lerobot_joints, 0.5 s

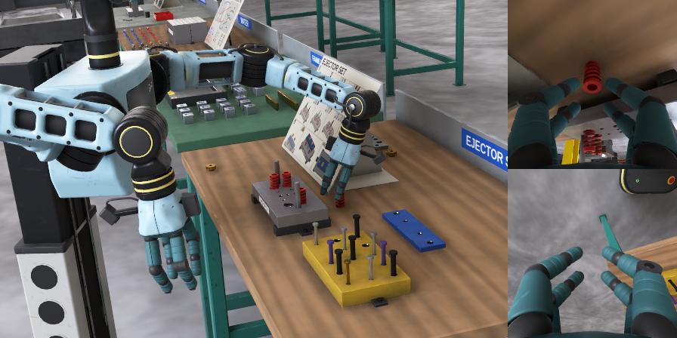R joints 50 137 -54 134 -66 68 93, 270 -451 1020, 14 0 -99, 0 100 0, 22, tips 19 -19 131, 19 19 131, -19 19 131, -19 -20 131. L joints 85 40 -101 75 -81 94 -66, 480 259 866, -34 6 -94, -17 -99 0, 31, tips 19 24 131, 19 -23 131, -19 -23 131, -19 23 131. Torso joints 686. Base. Camera 521 -1387 1521, -13 93 -34, 99 11 -8
{"right_j1.pos": 50.5, "right_j2.pos": 136.5, "right_j3.pos": -54.1, "right_j4.pos": 133.8, "right_j5.pos": -65.8, "right_j6.pos": 67.6, "right_j7.pos": 93.1, "right_grip.pos": 20, "right_thumb_x.pos": 18.6, "right_thumb_y.pos": -19.2, "right_thumb_z.pos": 131.2, "right_index_x.pos": 18.6, "right_index_y.pos": 19.5, "right_index_z.pos": 131.3, "right_middle_x.pos": -18.6, "right_middle_y.pos": 19.5, "right_middle_z.pos": 131.3, "right_ring_x.pos": -18.6, "right_ring_y.pos": -19.5, "right_ring_z.pos": 131.3, "left_j1.pos": 85.4, "left_j2.pos": 40.2, "left_j3.pos": -101.3, "left_j4.pos": 74.7, "left_j5.pos": -81.2, "left_j6.pos": 93.6, "left_j7.pos": -65.7, "left_grip.pos": 27, "left_thumb_x.pos": 18.9, "left_thumb_y.pos": 23.6, "left_thumb_z.pos": 130.6, "left_index_x.pos": 18.6, "left_index_y.pos": -23.2, "left_index_z.pos": 131.0, "left_middle_x.pos": -18.6, "left_middle_y.pos": -23.5, "left_middle_z.pos": 130.6, "left_ring_x.pos": -18.6, "left_ring_y.pos": 23.2, "left_ring_z.pos": 130.8, "t1.pos": 686.0, "forward.pos": 0.0, "left.pos": 0.0, "turn_left.pos": 0.0}

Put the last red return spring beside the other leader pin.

{"right_j1.pos": 50.5, "right_j2.pos": 136.5, "right_j3.pos": -54.1, "right_j4.pos": 133.8, "right_j5.pos": -65.8, "right_j6.pos": 67.6, "right_j7.pos": 93.1, "right_grip.pos": 20, "right_thumb_x.pos": 18.6, "right_thumb_y.pos": -18.7, "right_thumb_z.pos": 131.2, "right_index_x.pos": 18.6, "right_index_y.pos": 19.2, "right_index_z.pos": 131.4, "right_middle_x.pos": -18.6, "right_middle_y.pos": 19.2, "right_middle_z.pos": 131.4, "right_ring_x.pos": -18.6, "right_ring_y.pos": -19.9, "right_ring_z.pos": 131.4, "left_j1.pos": 85.4, "left_j2.pos": 40.3, "left_j3.pos": -101.3, "left_j4.pos": 74.8, "left_j5.pos": -81.2, "left_j6.pos": 93.5, "left_j7.pos": -65.6, "left_grip.pos": 16, "left_thumb_x.pos": 18.9, "left_thumb_y.pos": 17.8, "left_thumb_z.pos": 130.6, "left_index_x.pos": 18.6, "left_index_y.pos": -16.8, "left_index_z.pos": 131.0, "left_middle_x.pos": -18.6, "left_middle_y.pos": -18.3, "left_middle_z.pos": 130.6, "left_ring_x.pos": -18.6, "left_ring_y.pos": 17.8, "left_ring_z.pos": 130.7, "t1.pos": 686.0, "forward.pos": 0.0, "left.pos": 0.0, "turn_left.pos": 0.0}
